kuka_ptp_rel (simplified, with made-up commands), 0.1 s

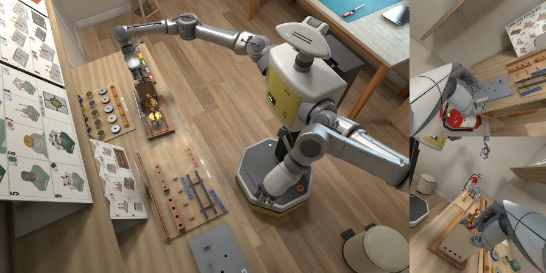R joints 65 73 -53 49 138 -99 -92, 626 -527 1039, 4 24 -97, 5 97 25, 20, tips 16 33 135, 26 69 136, 7 69 135, -11 43 71. L joints 46 115 -8 144 100 -82 75, 426 360 1255, 0 0 -100, -96 -26 0, 35, tips 14 -25 134, 26 -77 136, 7 -77 135, -11 -43 71. Torso joints 726. Base. Camera 659 554 2061, -15 -50 -85, -90 42 -8

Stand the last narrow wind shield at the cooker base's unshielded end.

R: PTP_REL {A1 0.40, A2 0.29, A3 0.13, A4 0.19, A5 0.04, A6 -0.31, A7 0.49}
R: GRIP(19.6)
L: PTP_REL {A1 0.03, A2 0.09, A3 -0.08, A4 0.02, A5 0.01, A6 0.10, A7 -0.01}
L: GRIP(35.1)
